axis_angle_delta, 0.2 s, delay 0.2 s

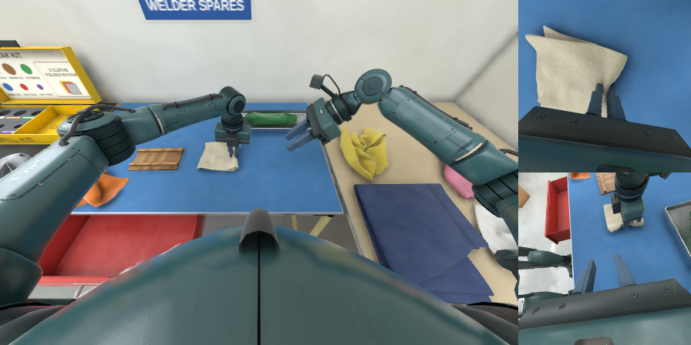R 469 -87 958, 1 71 -70, 100 -1 0, 34. L 558 93 819, 1 8 -100, -3 -100 -8, 10. Base. Head 0 52. Camera 105 0 1277, 62 0 -78, 0 -100 0

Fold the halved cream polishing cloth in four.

right position: 0.0 0.0 0.0
left position: 0.0 0.4 2.3; gripper: 0.6
base: 0.0 0.0 0.0
